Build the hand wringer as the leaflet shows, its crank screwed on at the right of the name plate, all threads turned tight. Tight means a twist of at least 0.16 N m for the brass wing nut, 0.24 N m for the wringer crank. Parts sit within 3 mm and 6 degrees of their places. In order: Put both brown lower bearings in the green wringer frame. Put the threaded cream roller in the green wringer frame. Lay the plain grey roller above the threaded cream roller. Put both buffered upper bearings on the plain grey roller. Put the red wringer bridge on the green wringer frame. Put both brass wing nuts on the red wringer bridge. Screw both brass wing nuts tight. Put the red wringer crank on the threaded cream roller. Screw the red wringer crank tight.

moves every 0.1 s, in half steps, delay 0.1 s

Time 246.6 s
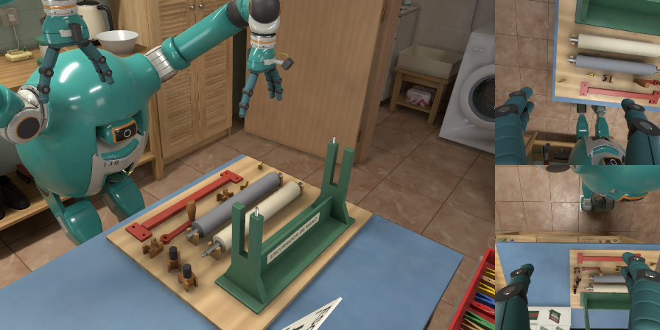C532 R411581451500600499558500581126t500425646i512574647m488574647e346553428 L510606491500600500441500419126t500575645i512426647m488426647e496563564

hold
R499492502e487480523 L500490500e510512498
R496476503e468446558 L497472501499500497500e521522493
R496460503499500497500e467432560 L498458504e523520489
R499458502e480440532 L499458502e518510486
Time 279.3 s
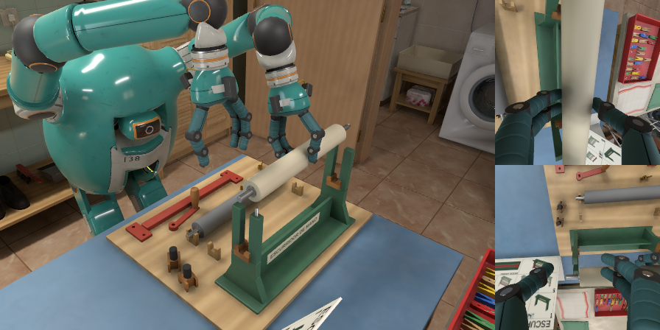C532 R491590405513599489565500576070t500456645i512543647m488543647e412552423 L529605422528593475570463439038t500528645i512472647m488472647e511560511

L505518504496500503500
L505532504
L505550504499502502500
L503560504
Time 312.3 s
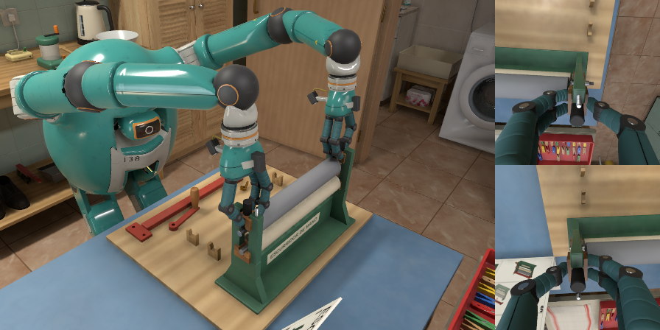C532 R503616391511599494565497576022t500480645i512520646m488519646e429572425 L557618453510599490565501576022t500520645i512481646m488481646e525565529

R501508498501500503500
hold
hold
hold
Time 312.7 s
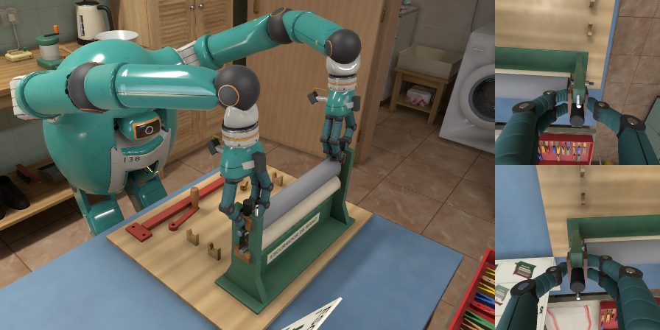C532 R503616391511599495565497576022t500480645i512519646m488519646e430573425 L557618453510599491565501576022t500520645i512481646m488481646e525566529

hold
hold
L501502498
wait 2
Rt500507498i500494499m500495499 Lt500491497i500507498m500507498
Rt500501500i500499500m500499500 Lt500499500i500501500m500501500
Rt500499500i500502500m500502500 Lt500502500i500498500m500498500
Rt500498500i500503500m500503500 Lt500502500i500497500m500497500
Rt500497500i500505501m500504500 Lt500503499i500495500m500496500
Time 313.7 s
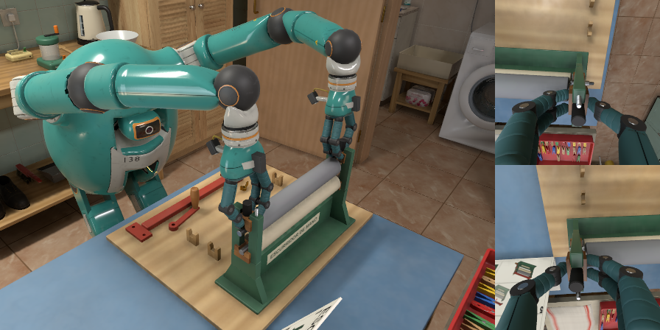C532 R503616391511599494565497576025t500478646i512520646m488520647e430573425 L557618453510599490565501576024t500522645i512481646m488480646e525566529

Rt500495499i500507501m500505500 Lm500496500
Rt500495499i500508501 Li500495501
R500506500t500497500i500509502 Li500495501
Rt500499500i500510502 Li500495501
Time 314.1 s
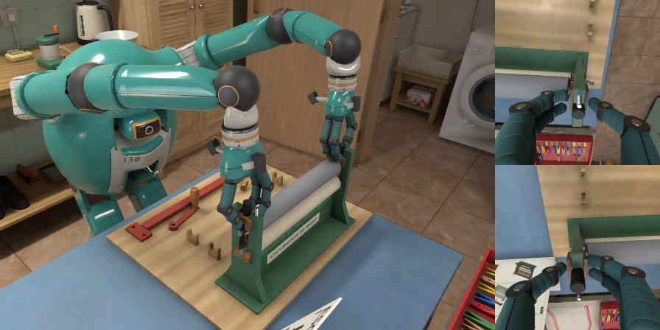C532 R503616391510599494565498576032t500474645i512521645m488525646e430573425 L557619453510599491565501576030t500525645i512478645m488476646e525566529

Ri500510503 Li500495501
Ri500511503
Ri500511503 Li500496501
Ri500512503
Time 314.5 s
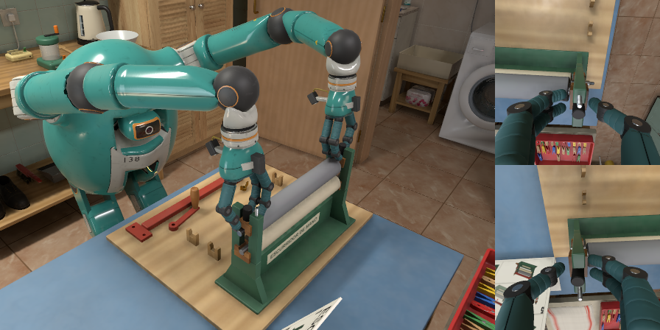C532 R502616391510599494565498576035t500473645i512523645m488526646e430573425 L557618453510599490565501576032t500525644i512476646m488476646e525566529

Ri500512503
Ri500513503
L501502498
R504500502498500499500i500513503 L501496498
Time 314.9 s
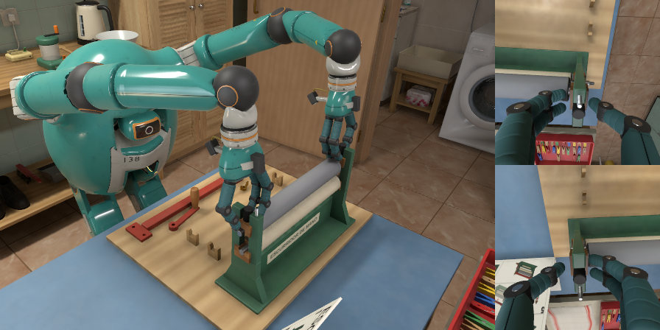C532 R502616391510599494565498576035t500473645i512524646m488526646e430573425 L557618453510599490565501576033t500525644i512475646m488476646e525566529

R504490502i500513503 L501484498
R503472504495500496500 L501466498i500500501
R503452504493500492500i500499500 L496450498t500501501i500501500m500499500
R506448510493500492500i500492498 L488450492
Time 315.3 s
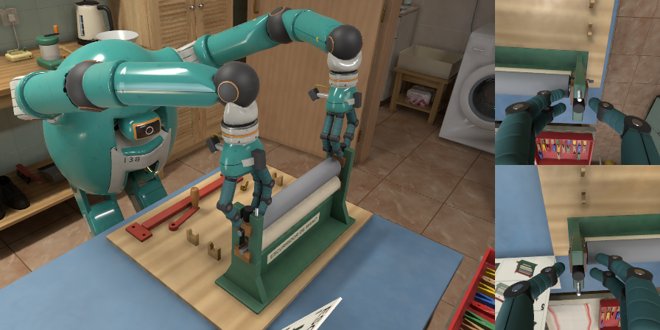C532 R503614391512599493565498576041t500473645i512536649m488526646e429571425 L557615453510599491565501576034t500525644i512473647m488476646e524565528

R515466519495500496500i500490498 L483468481t500502501
R522490524 L483492476m500499500
R521510521 L485512480
R514522513 L490522489
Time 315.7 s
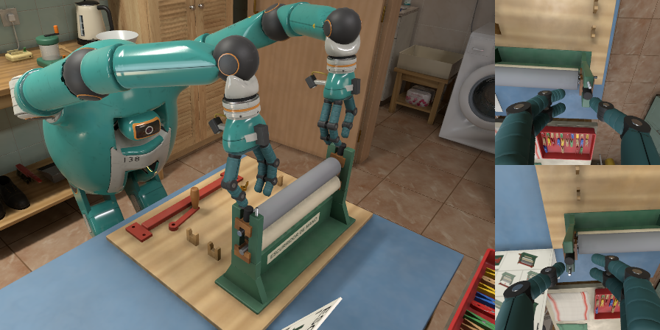C532 R505606395515598489565498576037t500473645i512528647m488526646e429567428 L554608449510599491565501576035t500527645i512474646m488475646e521562524

R504526506501500498500 L494524495
R499522502 L498518499
R501520498 L501516498
R503514499 L503508499
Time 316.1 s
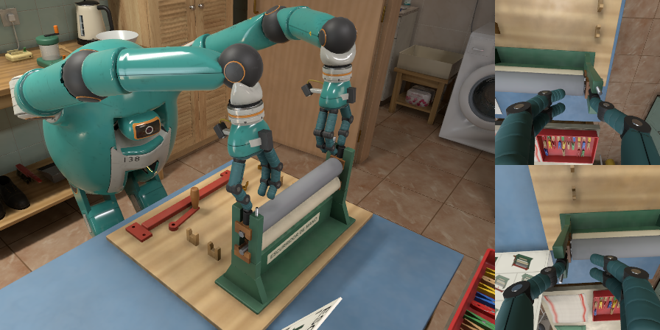C532 R507610396516598489565498576036t500473645i512527647m488526646e429568426 L552612448510599491565501576036t500527645i512474646m488474646e521564524

hold
Rt500499501
hold
hold
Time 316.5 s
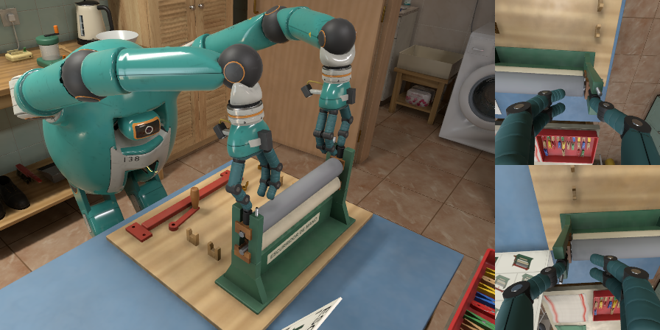C532 R507610397516598488565498576036t500473645i512527647m488526646e429568426 L552612448510599491565500576035t500526645i512474646m488474646e522564524

Rt500499502
R504510497 L503504499
R504504497 L503498499
R504496497 L503486499t500502501
R501486498 L501472498
R500476500 L498462499t500501500
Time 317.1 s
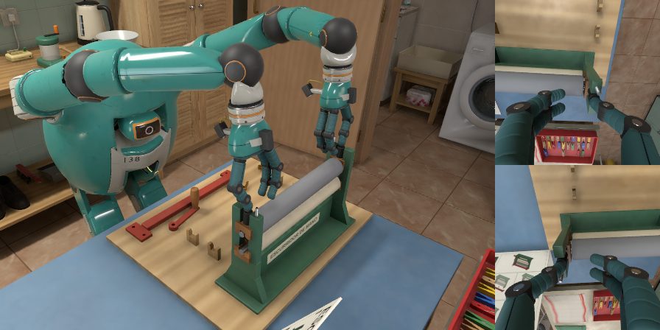C532 R507609396516598489565498576036t500473646i512527647m488526646e430568427 L552611448510599491565500576036t500527646i512474646m488474646e521564524

R500470500t500500499 L498460499t500499499
R500476500 L500466500
R500488500 L500476500t500499500
R500496500 L500486500
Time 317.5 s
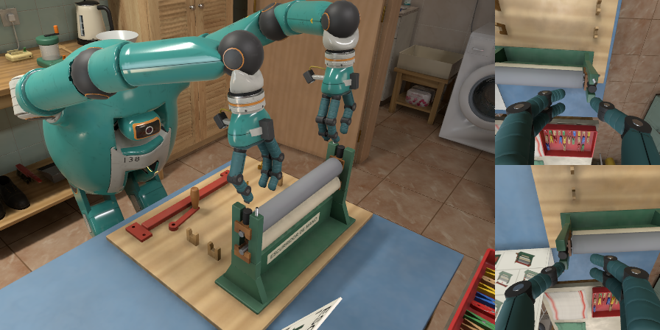C532 R507604396516598490565497576037t500472646i512527647m488526646e432567430 L552603448510599490565501576036t500527645i512474646m488474646e519561522

L500494500
hold
hold
hold
hold
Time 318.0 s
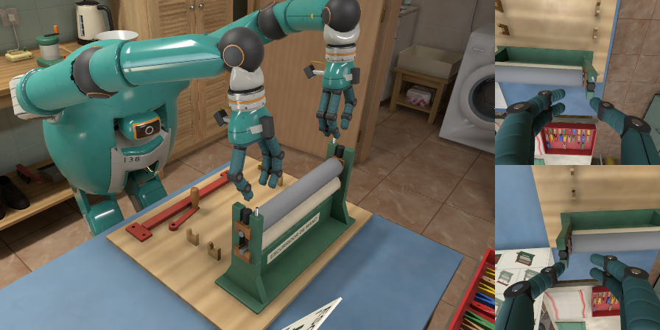C532 R507604396516598490565497576037t500472646i512527647m488526646e432567430 L552601448510599491565501576036t500527646i512474646m488474646e518561521

R501502498
hold
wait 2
B500501505
B500502518
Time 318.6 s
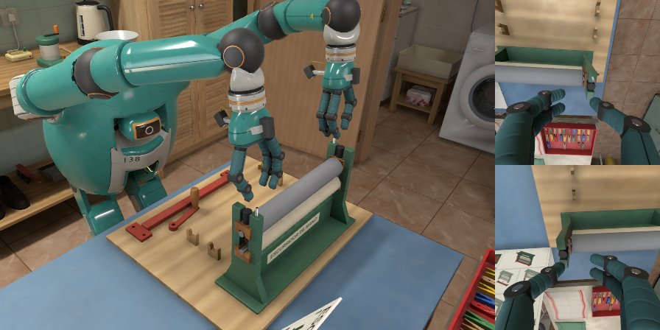C532 R507604396516598490565497576037t500472646i512527647m488526646e432568431 L552601448510599491565501576036t500527646i512474646m488474646e518561521

L502500501 B501504531
B501504535
B501503525
hold
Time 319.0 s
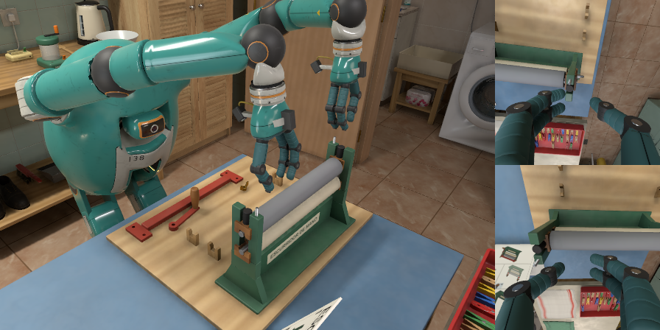C532 R518604405517598491559497581037t500472646i512527647m488526646e441568434 L559601460511599491559501581036t500527646i512474646m488474646e520561530

hold
hold
hold
hold
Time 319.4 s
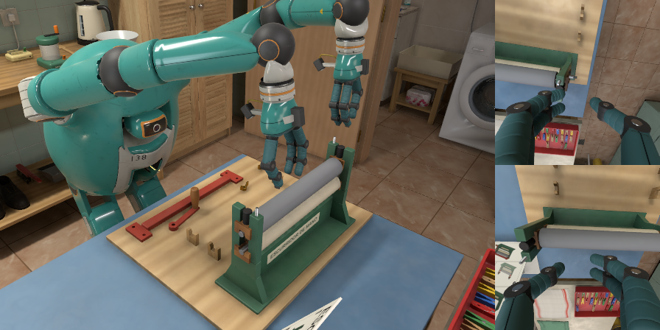C532 R520604407517598491558497582037t500472646i512527647m488526646e443568435 L560601462511599491558501581036t500527646i512474646m488474646e520561532

hold
hold
hold
R491506505499494502500 L489508504500506500500
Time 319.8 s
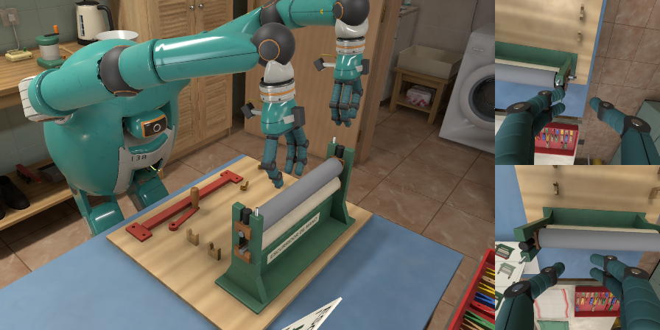C532 R520604407517598491557497582037t500472646i512527647m488526646e443568435 L561601463511599491558501582036t500527646i512474646m488474646e520561532

R480514510499488502500t500497500i500502500m500503500 L479516507503514499500t500503500i500497500m500497500
R461524517498480504500 L463526513504524500500
R447534523497470505500t500498500 L446536516504532500500
R432542531498462508500 L431548522505542498500
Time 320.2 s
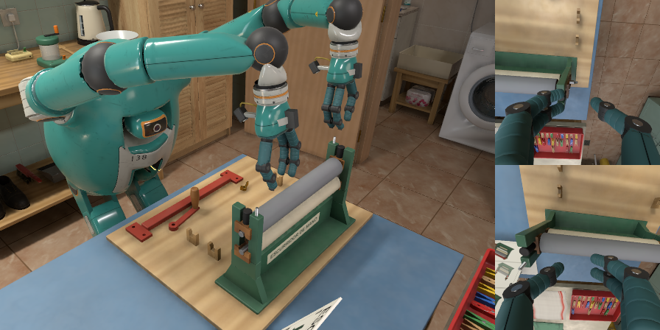C532 R516607409516598491550500586040t500471646i512528647m488528647e435564427 L556604464510599492566499575039t500529646i512472646m488472646e522560537

R420550541498454508500i500501500 L420556528507550499500
R412554544498450508500 L413560529507556499500
R410556543497448510500 L411562528507556499500
R412556544499448511500 L411562528508556502500
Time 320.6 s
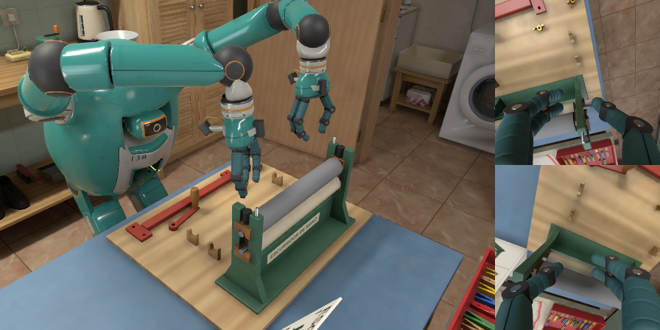C532 R500617417514599493520504598042t500470646i512529647m488529647e418561415 L540616469509599493588495547041t500530646i512471646m488471646e525561548

R412556544499450511500 L413562529508556502500
R413556542500450509500e444508473 L413562529506556501500e506506512
R410556543500448509500 L410562530506556501500
R410554543500450509500 L411560528506556501500
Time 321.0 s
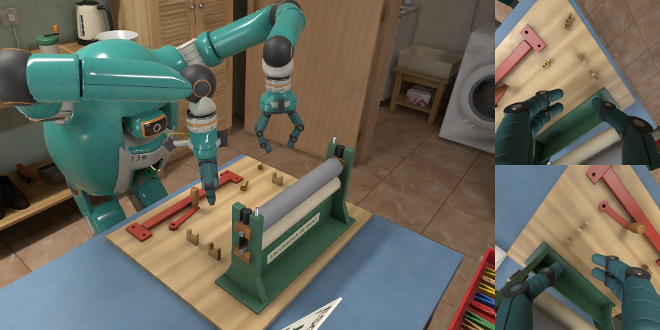C532 R481629426510599495482507598042t500470646i512529647m488529647e405562407 L520629475507600494600493507041t500530646i512471646m488471646e527563553

R412554544500450509500 L411562528506556501500
R415554543501450507500 L414562527506556501500
R416552541501450507500e462514486 L415560528505554503500
R425546535501456507500e471510491 L423552525505548503500
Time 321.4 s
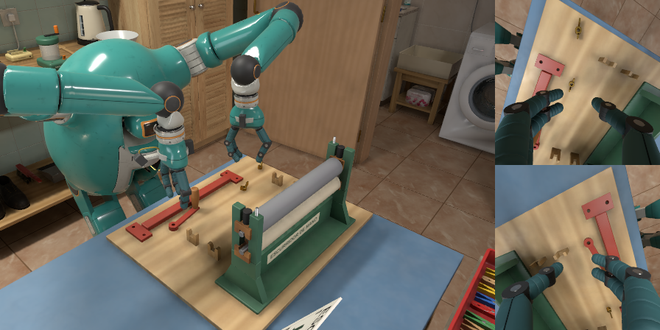C532 R462641435506600497447506584042t500470646i512529647m488529647e395566403 L501642481505600496594494466041t500530646i512471646m488471646e528566550

R439538530502464505500 L437544521504540502500
R456528521503476504500 L454532513502530501500
R472518513503484504500 L469522509502520501500e494500480
R486508506 L485510504502510501500e498500490
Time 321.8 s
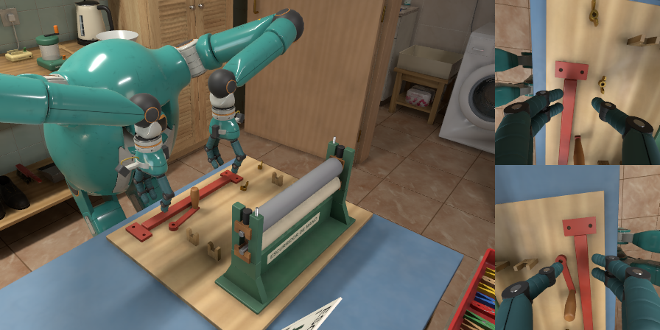C532 R449649442504600498426504567042t500470646i512529647m488529647e389568401 L487652486504600497579496439041t500530646i512471646m488471646e528569544

Le499498497
hold
L500500500
hold
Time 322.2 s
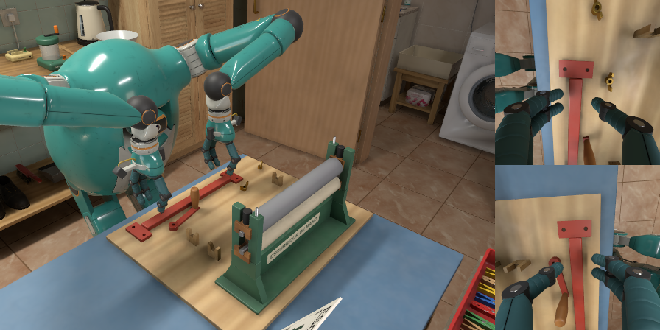C532 R447650442503600499424503565042t500470646i512529647m488529647e389569400 L485653486503600498576496435041t500530646i512471646m488471646e528569542

hold
hold
R503508499 L498508499
R504520497500498500500 L496518498
R503534495 L495532497500498500500
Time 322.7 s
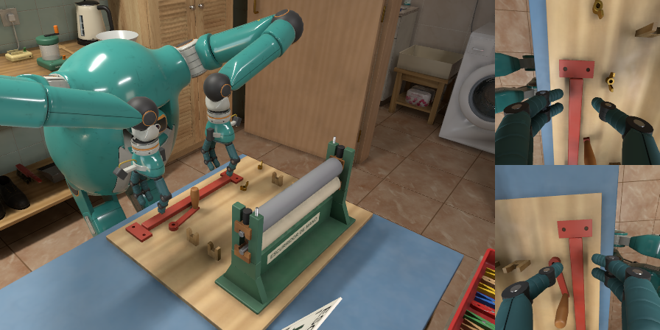C532 R447651442502600499424502565042t500470646i512529647m488529647e389569400 L484654486503600498576496435041t500530646i512471646m488471646e528569542

R503544495 L495542496
R502544496 L496542498
R501538498 L500532500
R502524501 L500520500
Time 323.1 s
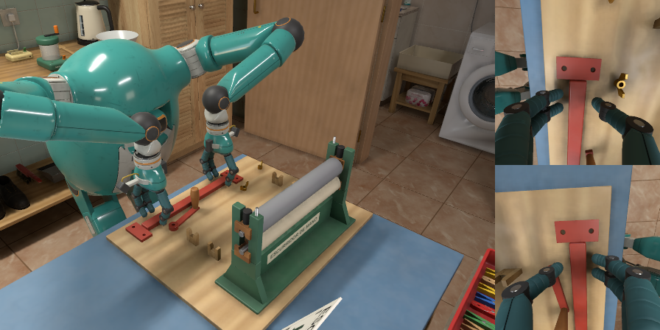C532 R448660441502600499423502564042t500470646i512529647m488529647e392574399 L484663486503600498577496436041t500530646i512471646m488471646e528574538

R500514500 L500510500
R500506500
Lm500499501
Li500499501
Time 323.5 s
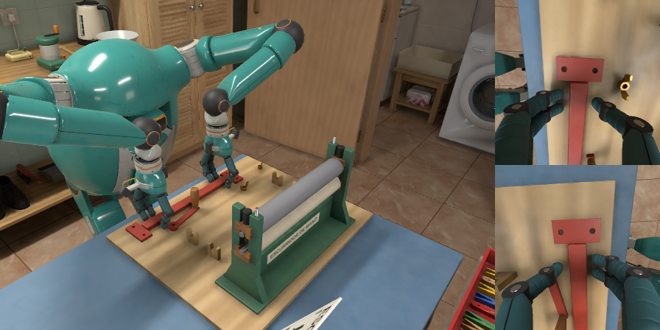C532 R448662442502600499423502564041t500470646i512528646m488528646e393575399 L483664486503600498577497436040t500530646i512472646m488472646e529575538

hold
Rm500501501 Lm500498502
Li500498502
R501502498i500501501m500502501 L503504499m500497502
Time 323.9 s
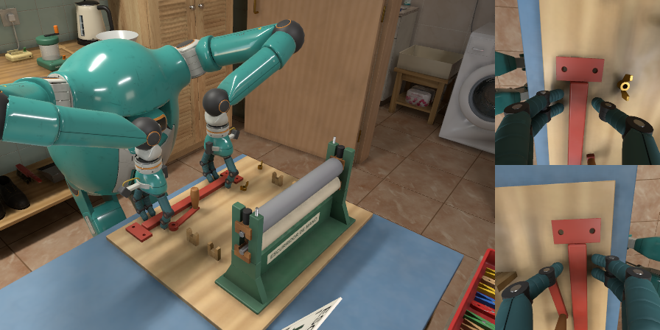C532 R448662442502600499423502564041t500470646i512528646m488528646e393575399 L483664486503600498577497436040t500530646i512472646m488472646e529575538

R501500498t500504500i500497501m500497501 L503502499t500496500i500503501m500502501
R501500498498500499500t500512500i500489500m500488500 L501502498t500488500i500512500m500512500
Rt500512500i500488500 Lt500488500
R501502498t500503499i500496499m500496499 Lt500494498i500507498m500507498
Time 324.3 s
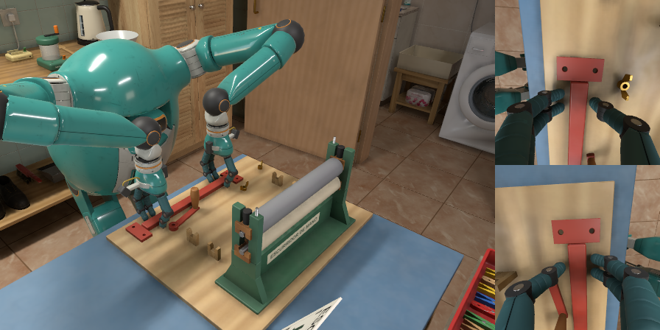C532 R448662442502600499423502564031t500476646i512524647m488525647e393575399 L483664486502600499577497436031t500524646i512475647m488475647e529575538

Rt500510496i500491497m500491497 Lt500488495i500510496m500511496
Rt500516493i500487495m500486495 Lt500487494i500510496m500510496
Rt500521491i500482494m500482494 Lt500484493i500513495m500512496
Rt500521491i500482494m500482494 Lt500481492i500516494m500515495
hold
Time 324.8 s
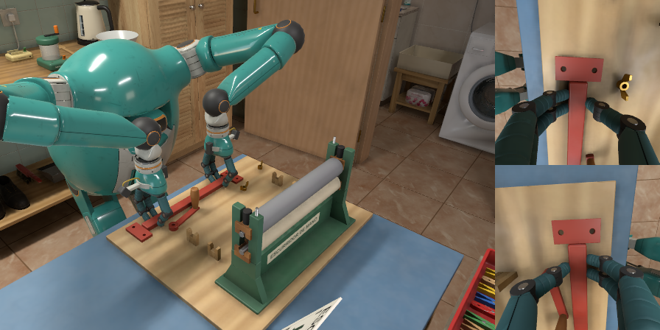C532 R448662441502600499423503564020t500482644i512519646m488519646e393575399 L484664486503600498577496436021t500519644i512481646m488481646e529575537

Lt500479491i500518494m500517494
hold
Rt500520491i500483494
hold
R500498500 L500498500
R500494500 L500494500
R500486500e497484505 L502486501
R500474500e491482505 L502476501
